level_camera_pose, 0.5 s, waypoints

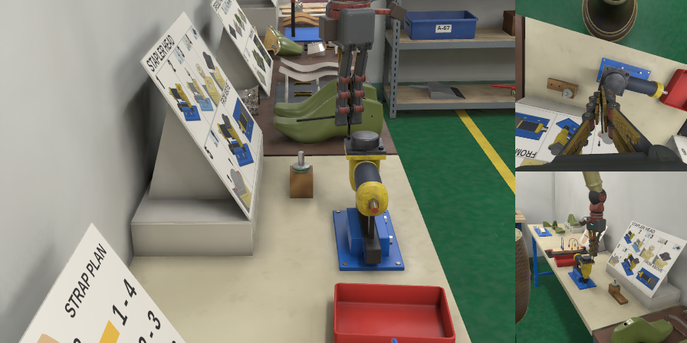R 138 358 1096, -1 100 0, 25 0 -97, 3. Base. Camera 1355, -1 39 92, 100 3 0
R535590524499600500525500403003 B500500500

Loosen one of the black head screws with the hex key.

R535590525498600500417499444000
